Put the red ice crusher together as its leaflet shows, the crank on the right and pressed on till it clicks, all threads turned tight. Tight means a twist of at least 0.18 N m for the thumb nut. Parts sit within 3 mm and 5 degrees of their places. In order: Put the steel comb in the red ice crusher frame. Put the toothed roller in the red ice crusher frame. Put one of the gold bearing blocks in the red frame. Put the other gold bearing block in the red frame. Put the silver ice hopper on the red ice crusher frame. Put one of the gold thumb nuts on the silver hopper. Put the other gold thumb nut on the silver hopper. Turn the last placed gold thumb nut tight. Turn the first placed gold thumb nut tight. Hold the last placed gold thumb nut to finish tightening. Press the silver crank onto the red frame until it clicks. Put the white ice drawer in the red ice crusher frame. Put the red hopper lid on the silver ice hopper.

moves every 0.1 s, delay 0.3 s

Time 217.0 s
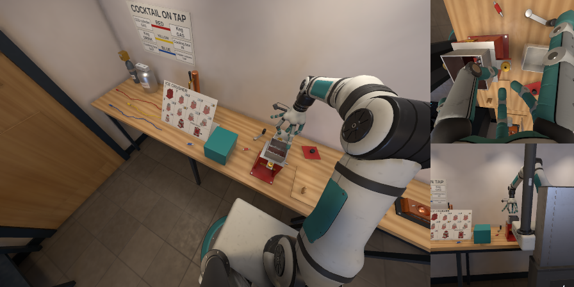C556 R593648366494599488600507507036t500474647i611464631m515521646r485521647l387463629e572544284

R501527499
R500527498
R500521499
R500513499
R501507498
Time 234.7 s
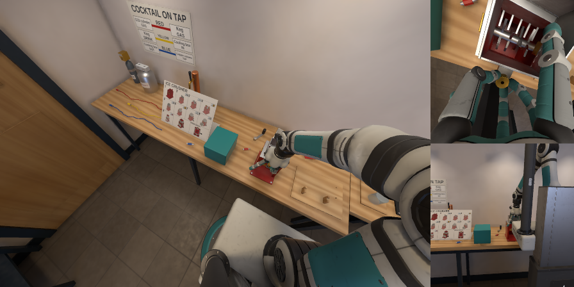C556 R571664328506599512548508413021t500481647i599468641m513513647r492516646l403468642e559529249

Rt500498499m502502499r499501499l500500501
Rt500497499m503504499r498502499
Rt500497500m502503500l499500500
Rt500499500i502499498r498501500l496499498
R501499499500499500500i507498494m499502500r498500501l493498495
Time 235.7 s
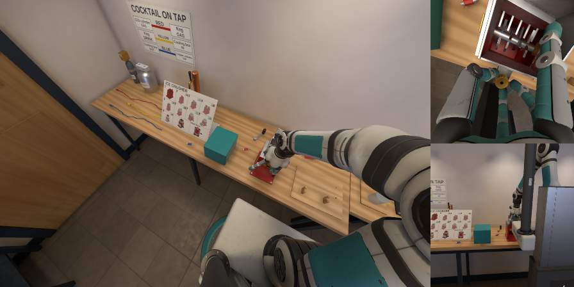C556 R572664328506599512558506418030t500477646i604466637m514519646r487519646l396466637e559529249

R500500499499479498500i504499497
R501500499500488499500i504499496l494498495
R501499499i504499496
R501499499500500500500
Ri504499496l498499498
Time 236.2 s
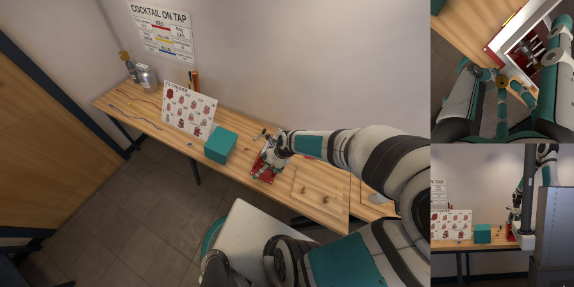C556 R572664328506599512585501447031t500477646i609465633m514519646r486519647l389464631e559529249

Ri505498496m499500501r501498500
R500499499t500504501m497497501r503496500
Rt500508500m495494500r503496500
Rt500505500m496495499r503496499
Rt500500499m496495499r504495499
Rt500508496i500500501m496494497r504494497
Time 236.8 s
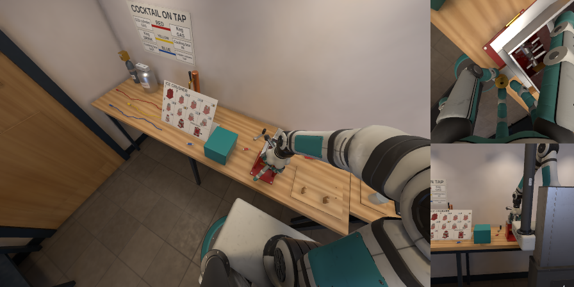C556 R572664328507599512585501447027t500479647i612464630m513518647r488517647l387463629e559529249

Rt500523487i495502504m489484489r511484489l503501502
Rt500534475i494502505m483476479r517476479l506502505
Rt500536472i492503507m481474477r518474477l508503507
R501499499500504500500t500534473i495502504m481475477l506502505
R501499499501509501500i497501502r516474478l503501502
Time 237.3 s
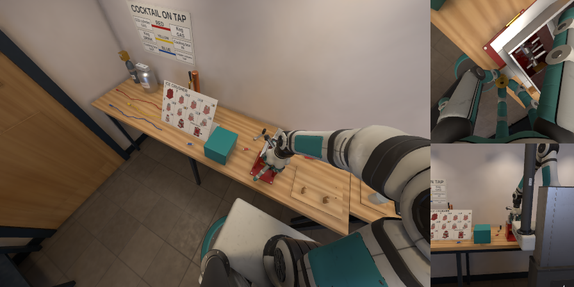C556 R572664328506599512585501447019t500482646i607465634m510514647r490514646l392465633e559529249

R501498499501514502500i498500501l502501501
R501498499501516502500t500534473m480475476r516473478
R501499500501516502500
R501498499501516502500i503499498m477476475r516472477l498499498
R501498499502517502500t500530478i503499498m479480481r513475481
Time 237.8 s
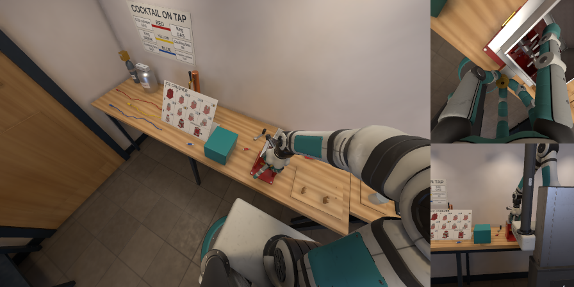C556 R572664328507599512575503433019t500483646i597468642m512512646r491515646l403469642e559529249

R501498498502516502500t500527481m480484484r510477484l497499498
R501498498501514502500t500530478m478482481r511473481
R500499498501512501500t501534474m475480478r512471478
Rt501535472m474479476r512469476
R501498498500503500500t501535472m473480476
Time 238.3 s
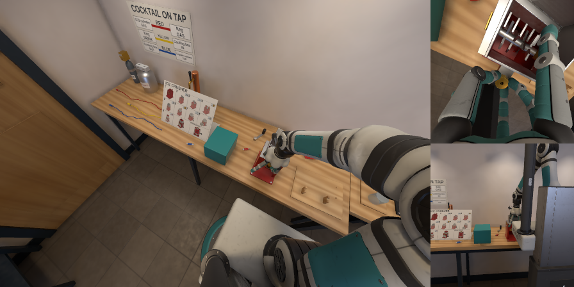C556 R572664328506599512555507417019t500483646i597468642m514510646r493516646l405469643e559529249

Rt501534472r511468476
Rt501534472m473481476l497499498
Rt501527481m481482483r512476483
Rt500510495i501500500m492495496r503491496l499500500
Rt500499500m500501500r499500500l501500500
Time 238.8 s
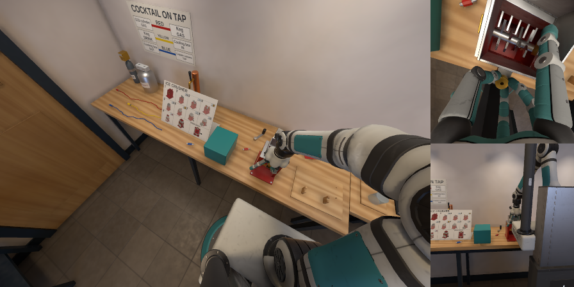C556 R572664328507599512547507412018t500483646i597468642m514510646r494516646l403469642e559529249

Rr499500500
Rt500500499m500501499r499500499l501500501
Rt500500499i499500501r499500499l499500500
Rt500499499i501500500m501504500r497502500l498499499
R500499499t500498499i501499499m501504500r497503500
Rr498502500l499500499
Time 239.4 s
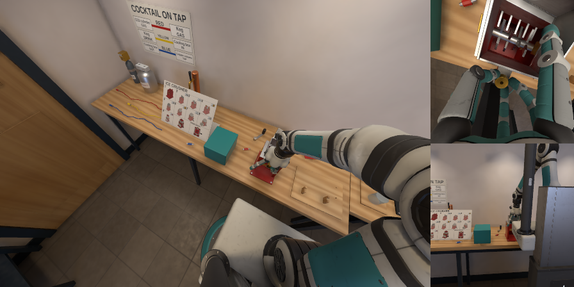C556 R572664328507599512547507412023t500479647i598468641m515511646r493518646l404469642e559529249

Rt500499500i502499499m501501500
Ri509497494m499502501r498500501l494498496
Ri513496490m498503501r497499501l491497494
Rl485495489
Rt500499501i505499496m499502500r498499500l490497492
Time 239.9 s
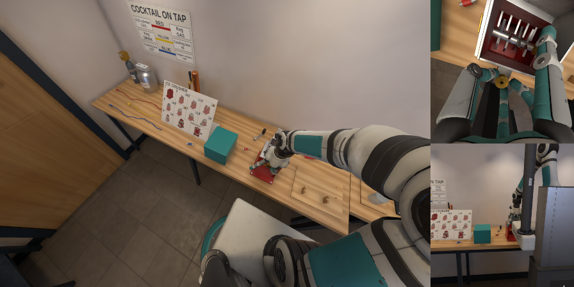C556 R572664328507599512547507412029t500477646i599467641m516515646r490520646l404469643e559529249

Ri504499497l495498496
Ri504499497l496499497
R501493499l496499497
R501485499i504499496l496499496
R500471499i505499496l496499496
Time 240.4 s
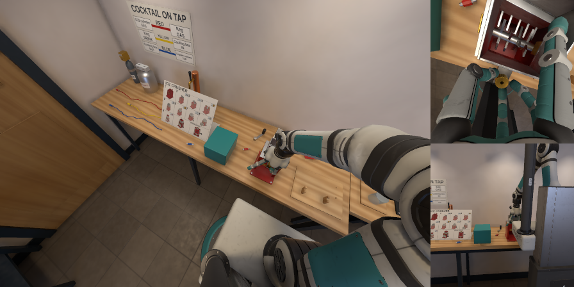C556 R572664328507599512547507412031t500476647i606465635m514518646r487519646l392465634e559529249

R500461498i504499496
R500463498
R501473499
R501486500
R501495500
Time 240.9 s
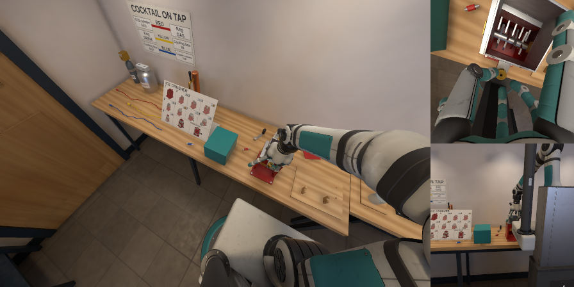C556 R572651328507599512547508412031t500476647i612464630m514518646r487519646l387464629e558527238

hold
hold
Rm500501500r499500500
Rt500491503i497501503m505508503r494508503l504501503
Rt500469507i488504510m518526507r481525507l512504510
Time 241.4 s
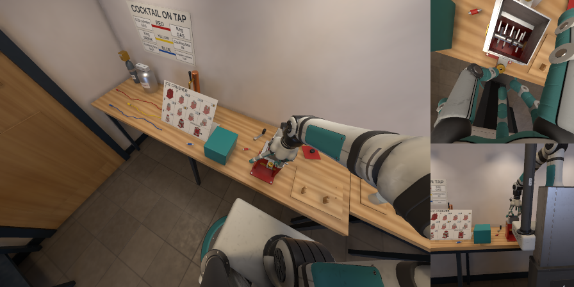C556 R572646328507599512547507412031t500476647i613464629m514518646r487519646l387464629e558527236

Rt500451504i479507515m530543504r469542504l521506515
Rt500450497i477507514m532545497r468544497l523507514
Rt500462493i483505509m523531493r477531493
hold
hold
Rt500498499
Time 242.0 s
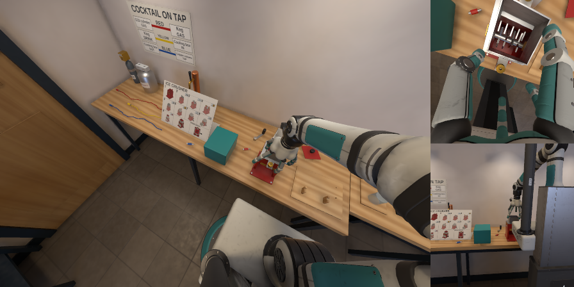C556 R572646328507599512547507412149t500417649i589471645m548567650r452566649l411471645e558527236

R501499500t500505500i498501500m499500500r501499500l503501501
R501498503500498500500t500509500i495502500m497496500r503496500l506502500
R501497508500495500500t500511500i492503500m495493500r505493500l509503500
R502495517500492499500t500510500i491503500m494492500r506492500l509503500
R503493524501489499500t500508500i490503500m494492500r506492500l509503500
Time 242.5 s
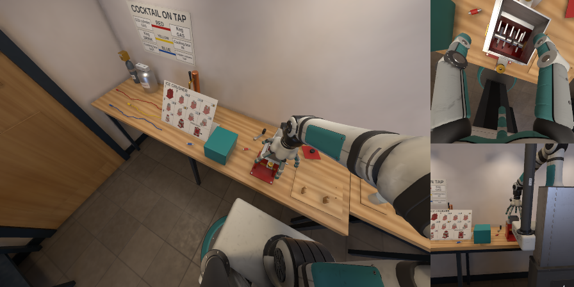C556 R572645328507599512548507413157t500414647i583473647m551571647r449570647l417473647e558527236

R503492530501485498500t500506500i490503500m494492500r506492500l510503500
R503491534500483498500t500504500i490503500m494492500r507492500l511504500
R503490537500483498500t500504500i490503500m494492500r507491500l511504500
R504490538501483498500t500506500i490503500m494491500r507491500l511504500
R504492537501483498500t500507500i489504500m494491500r506491500l511503500
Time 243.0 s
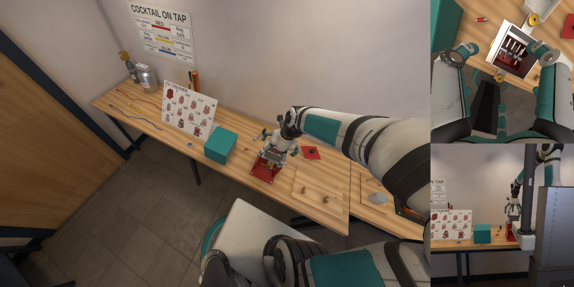C556 R573642342507599513567506426128t500427647i568478647m542558647r458557647l432478647e559528247

R503494537501483498500t500508500i489504500m494491500r506491500l511503500
R503496537501482497500t500508500i489504500m494491500r506491500l511503500
R503498537501482497500t500508500i489503500m493491500r507491500l511504500
R503499537501483497500t500508500i489503500m493491500r507490500l511504500
R503499537501483497500t500509500i489503500m493491500r507490500l511504500
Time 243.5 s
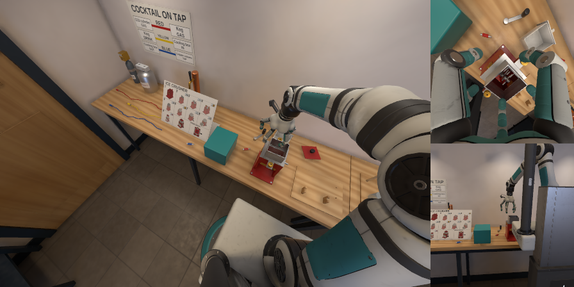C556 R574639361506599516585503448102t500437647i554483647m534546647r467545647l447483647e560532262

R503501536501483497500t500510500i489504500m493490500r507490500l511504500
R503505533501483497500t500510500i489504500m493490500r507490500l511504500
R503512527501483497500t500511500i489504500m493490500r507491500l511504500
R503519521501482497500t500511499m495493499r504495499l506502499
R502527514502483497500t500511499i494502499m496495499r504495499l506502499
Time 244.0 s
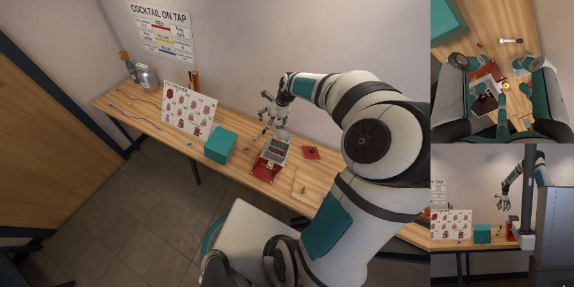C556 R575639381506598518598498478070t500451647i538488647m524533647r477531647l463488647e562539278

R501533510502483497500t500511500i495502500m497496500l504501500
R501536507501483497500t500510500i497501500m498497500
R501537507501483496500t500508497i485505494m491488494r508489495l513504495
R501537507501483496500t500501500i499500500m499499500r500500501l501500500
R500537507501483496500t500500501i501500500m500501500r499501500l500499500
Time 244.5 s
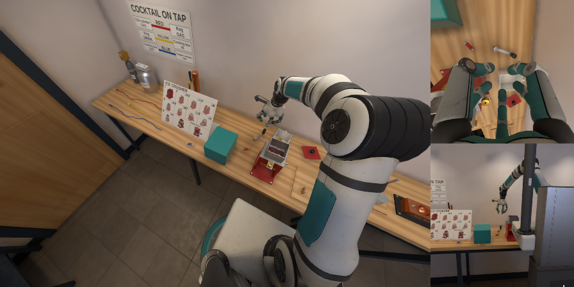C556 R576655392505598521599492513042t500469647i527491647m517523647r484523646l473492647e563546288

R501537507501483497500t500509497i491503495m494492495r506492495l510503495
R501536506501483497500t500502500i503499501m502503501r499502501l497499501
R501533505501485496500
R501527505501487497500
R500519503501490498500t500498501
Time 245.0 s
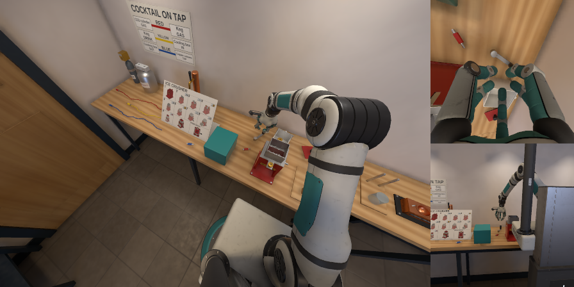C556 R576676396505597523589485543024t500477644i518494643m511515643r489516643l482494643e564556298

R501512502501494499500
hold
hold
R500499498500500500500
hold
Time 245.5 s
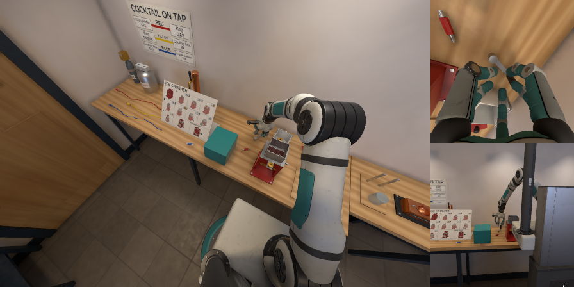C556 R576686398505597525581482556037t500473646i525492646m516522646r485522647l475492646e565561303

R500499499
hold
hold
R500498499
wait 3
R498507497
R495517496
R492529496
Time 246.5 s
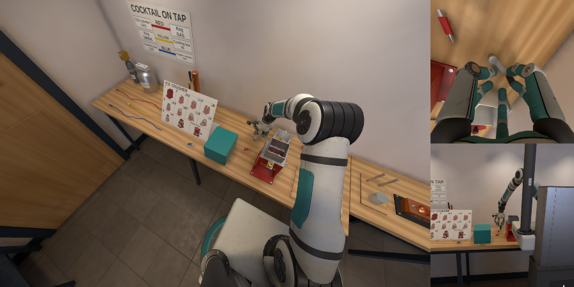C556 R576685398505597525580482556038t500473646i525492646m516522646r485522647l475492646e565561303

R491535496
R494531496
R497522497
R499512498
R500506498
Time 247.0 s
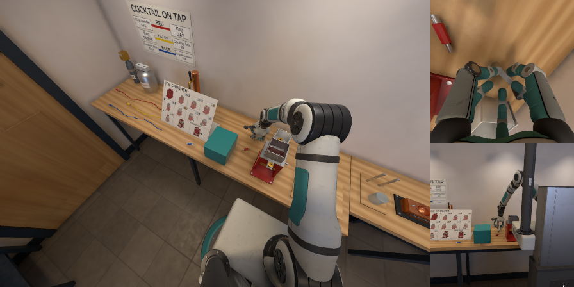C556 R573700397505597525580482556038t500473646i525492646m516522646r485522647l475492646e564568308

R501501499
R501500499
hold
hold
Rt500501500i499500500m499499500r501499500l501501500
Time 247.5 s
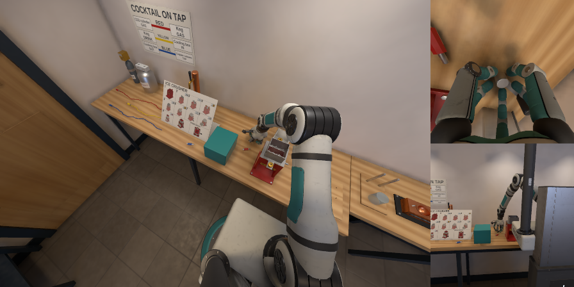C556 R573704397505597525581482556038t500473646i525492646m516522646r485522647l475492646e564571309

Rt500505500i495501500m497496500r503496500l504502500
Rt500508500i492503500m495493500r505493500l508503500
Rt500510500i490503500m494491500r506491500l510503500
Rt500506500i497501500m496495500r502497500l506502500
Rt500504497i494502496m497495496r503495496l505501496
Rt500508494i487504491m493490491r508489491l512504491
R500499499t500512491i481506487m489485487r512484487l518506487
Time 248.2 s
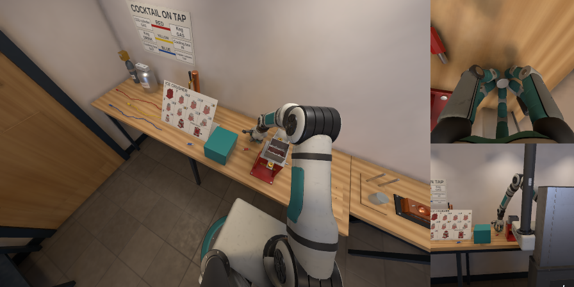C556 R573704397505597525581482556021t500481647i518494647m511515647r489515647l482494647e564571309

Rt500512493i483505490m490486490r511486489l516505490
Rt500511494i485505491
hold
R500495499
R500491499
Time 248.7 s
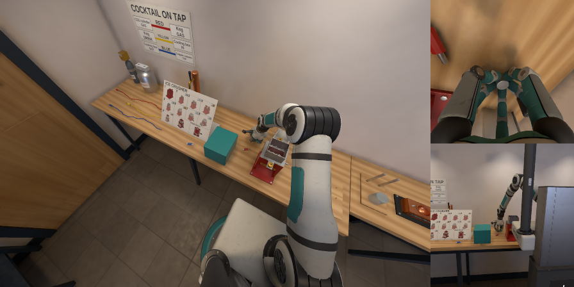C556 R572704397505597525581482556018t500483645i515495644m510514645r490513645l484495644e564571309

R500484498
R501477498
R501466499
R500456499
R500448499
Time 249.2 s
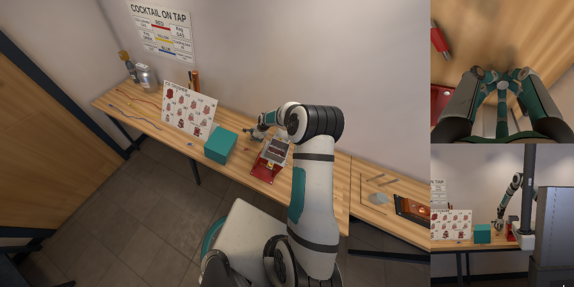C556 R572697397504597525581482556018t500483645i515495644m510514645r490513645l484495644e564567307

R500444498
R501441498
R501441499
R500446499
R500455499
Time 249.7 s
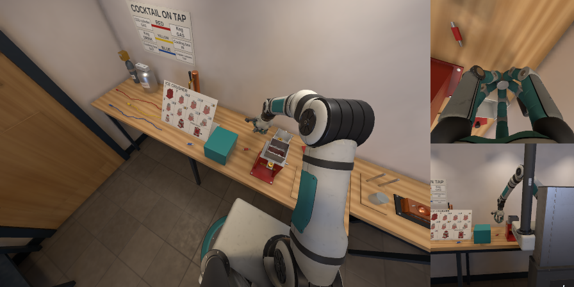C556 R572672396504597525581482556018t500483645i515495644m510514645r490513645l484495644e563554296

R500467499
R500478499
R500490499
R501496499
Rr512487490l515506491
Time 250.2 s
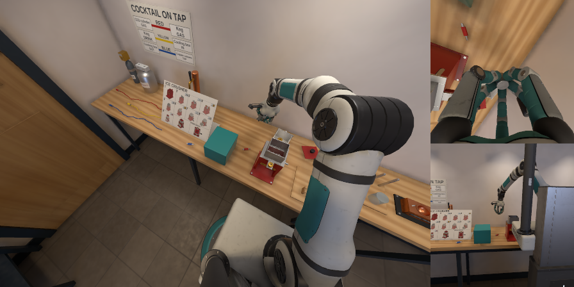C556 R572651397504597525581482556018t500483645i515495644m510514645r490513645l484495644e562547289

R500498498501500499500
R500498498
hold
hold
hold
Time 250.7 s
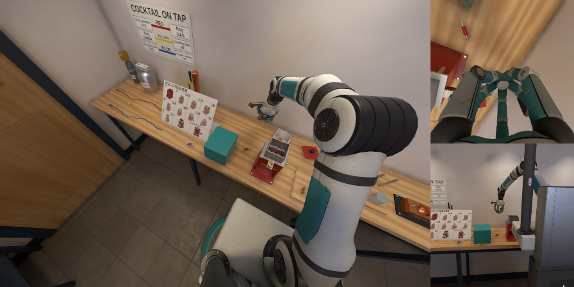C556 R572650397505597525580481556018t500483645i516495644m510514645r490514645l484495644e562546288

hold
R501499498
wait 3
B500498500
B499493500
B497485500
B495477500
B494469500
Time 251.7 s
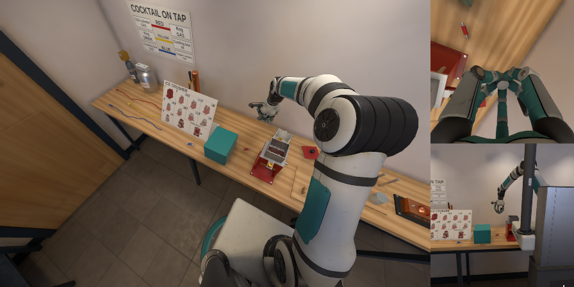C556 R573650396505597525580481556018t500483645i516495644m510514645r490514645l484495644e563546288

B493462500
B491456499
B490450499
B489444500
B489439500
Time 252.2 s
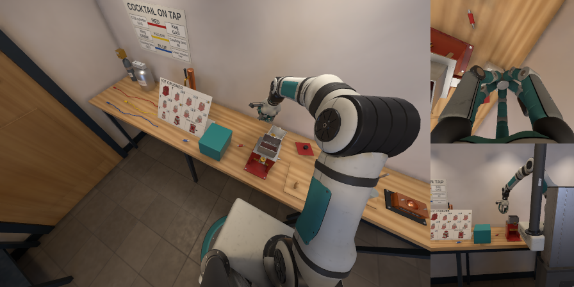C556 R573650396505597525580481556018t500483645i516495644m510514645r490514645l484495644e564546286

B488436499
Ri486506492m490486490l515505491 B487433499
B486430500
B486429500
B486429500
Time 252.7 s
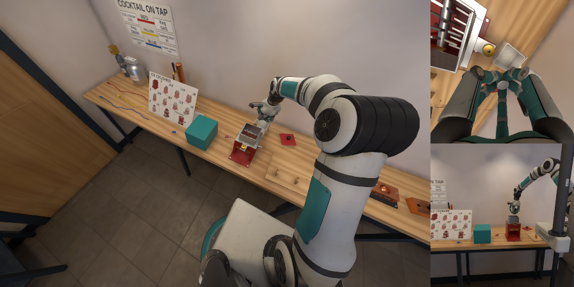C556 R573650396505597525580481556018t500483645i516495645m510514645r490514645l484495644e562546288

R500499499 B486429499
B486430499
B487433500
B488437500
B489440500
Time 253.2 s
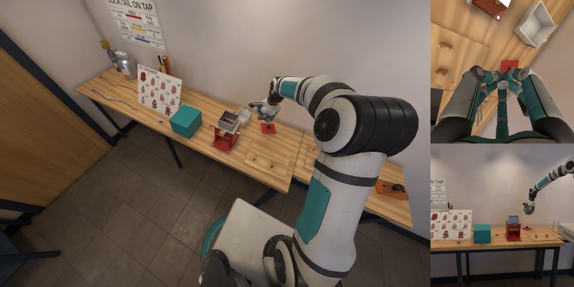C556 R572651397505597525580481556018t500483645i516495645m510514645r490514645l484495644e565546286

B489445499
B490450499
B492457500
B493464500
B494471500
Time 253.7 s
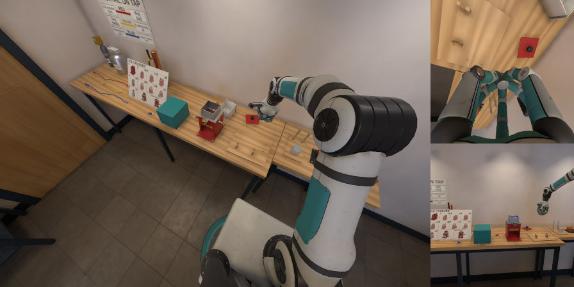C556 R572651397505597525580481556018t500483645i516495645m510514645r490514645l484495644e563547287

B496478500
B498486500
B499494500
hold
hold
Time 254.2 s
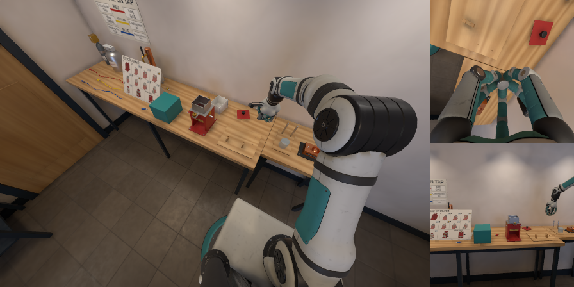C556 R572650397505597526580481556018t500483645i516495645m510514645r490514645l484495644e562547289

hold
hold
R496500500501502503500
R489503502502505508500
R480506505504509514500
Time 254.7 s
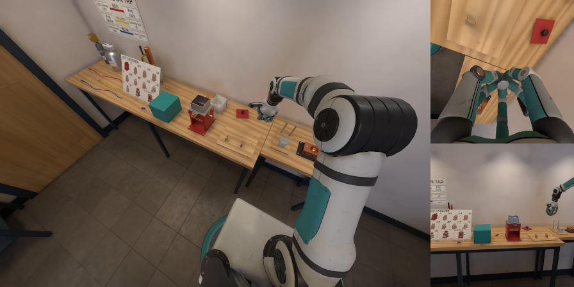C556 R572651397505597525580481556018t500483645i516495645m510514645r490514645l484495644e562546288

R473509508505512520500r513487489
R466511510505514525500
R462513511505516528500
R461513511504516530500
R461514511502515531500
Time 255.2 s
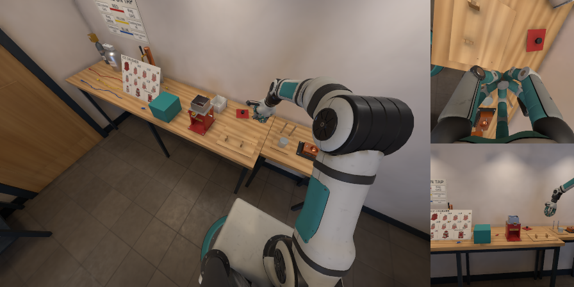C556 R562654400487594531590499543018t500483645i516495645m510514645r490514645l484495644e563548291

R462514512501514531500
R461514512500514531500
R461514512498513532500
R460514512497511533500
R460514513496510533500
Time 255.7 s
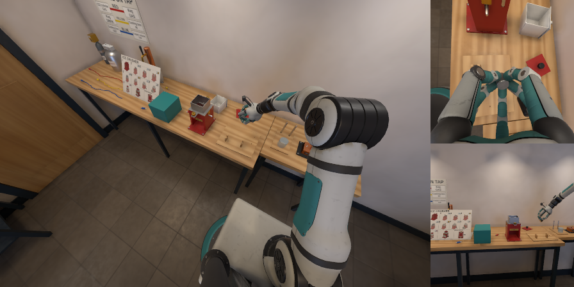C556 R540662407450575542586547518018t500483645i516495645m510514645r490514645l484495644e563556298

R460515512495508532500
R461515512495507531500
R464516511495505530500
R470517509496503524500m489486489l514505492
R477516506497502517500
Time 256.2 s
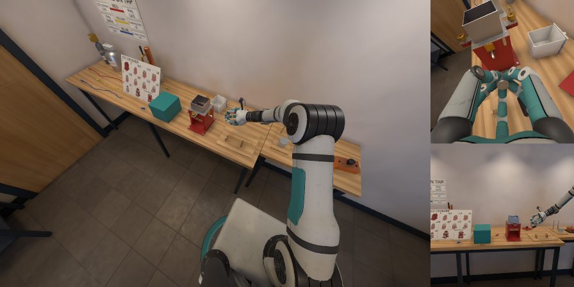C556 R516670415422539550543590497018t500483645i516495645m510514645r491514645l484495644e561574311

R486512503498502510500
R493508501
R498503500
R500501498501500501500
hold
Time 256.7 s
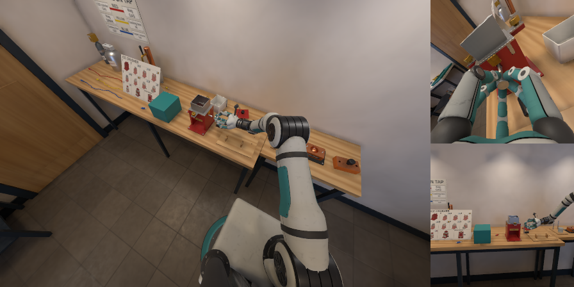C556 R505677419416520551517598490018t500483645i516495645m510514645r491514645l484495645e558589318

R501498499
hold
hold
R500498499
R500497499
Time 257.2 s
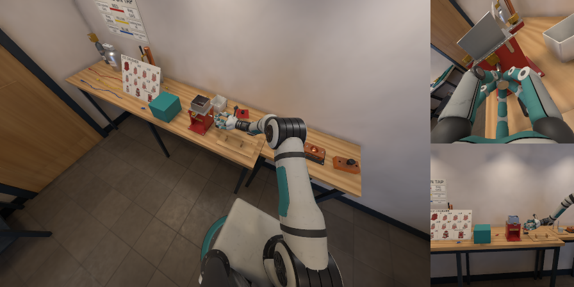C556 R505678419416519551516598491018t500483645i516495645m510514645r491514645l484495645e558590318

hold
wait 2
R497498500501502500500
R495499500502504499500
R493499500503505499500
R494499500504505499500
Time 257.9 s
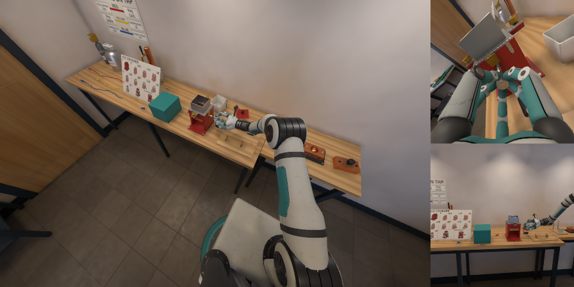C556 R504678419417518552516598491018t500483645i516495645m510514645r491514645l484495645e557590318

R496499500
hold
hold
hold
R500498499
